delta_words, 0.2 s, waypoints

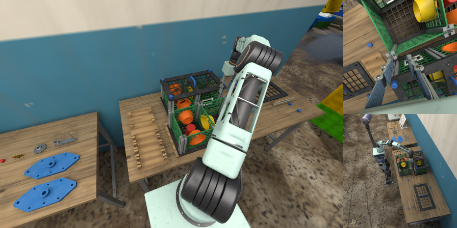R 348 565 685, 0 100 0, -99 0 -17, 40. Base. Head -20 50. Camera 820, 0 77 64, 100 0 0

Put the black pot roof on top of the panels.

R right 0 B499487501
